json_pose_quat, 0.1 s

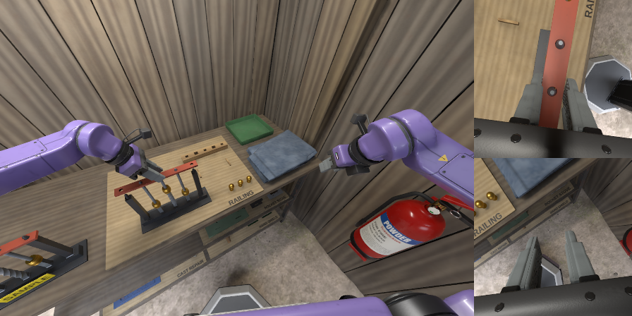R 423 -318 315, 43 0 -90, 0 -100 0, 32. L 487 231 258, 17 -39 -91, -91 -41 0, 28. Base. Head -5 46. Camera 131 -7 683, 69 -6 -72, -9 -100 0
{"right": {"position": [0.423, -0.318, 0.315], "rotation": [0.000, -0.976, 0.002, -0.218], "gripper": 0.032}, "left": {"position": [0.487, 0.231, 0.258], "rotation": [0.118, 0.819, -0.532, 0.183], "gripper": 0.028}, "base": [0.000, 0.000, 0.000], "head": [-0.086, 0.802]}

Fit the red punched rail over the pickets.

{"right": {"position": [0.422, -0.319, 0.315]}, "left": {"position": [0.486, 0.231, 0.240], "rotation": [0.118, 0.818, -0.532, 0.184], "gripper": 0.017}, "head": [-0.087, 0.802]}
